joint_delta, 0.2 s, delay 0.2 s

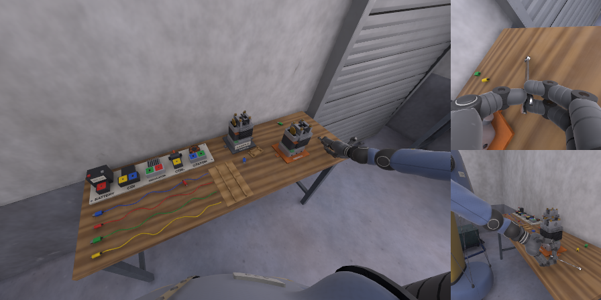R joints 84 80 -124 100 4 -19 -129, 797 -659 61, 81 -1 -59, -44 -68 -59, 0, tips 0 -10 158, 15 6 160, -15 10 159. Torso joints 759. Base. Head -4 47. Camera 134 -15 794, 67 -4 -74, -6 -100 -1

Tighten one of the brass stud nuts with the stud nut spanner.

R436495544491521500489500t500505498i500497497m500489493 T502 B500500500 E501500
